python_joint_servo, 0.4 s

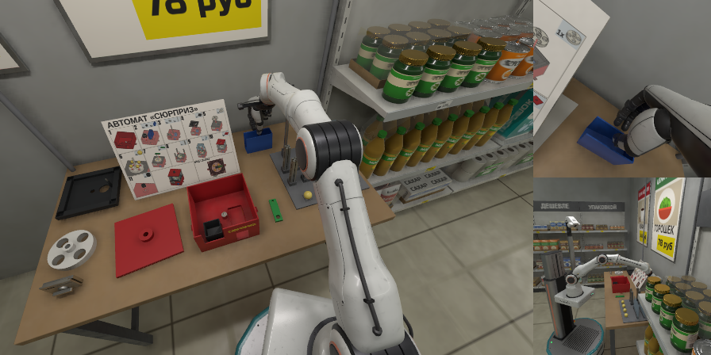R joints -24 51 57 -4 41 -21, 808 369 88, 0 -1 -100, 86 50 -1, 15, tips 21 48 177, 34 84 178, 9 84 178, -14 57 94, -30 55 85. Torso joints 428. Base. Camera 18 173 722, 63 12 -77, 19 -98 0
arm.servo_j([-0.415, 0.895, 0.992, -0.071, 0.718, -0.372])
arm.gripper.move(0.015)
arm.move_thumb(0.021, 0.048, 0.177)
arm.move_index(0.034, 0.084, 0.178)
arm.move_middle(0.009, 0.084, 0.178)
arm.move_ring(-0.014, 0.057, 0.094)
arm.move_little(-0.030, 0.055, 0.085)
torso.move(0.428)
base.move(0.000, 0.000, 0.000)

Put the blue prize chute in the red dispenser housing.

arm.servo_j([-0.414, 0.905, 1.003, -0.059, 0.692, -0.370])
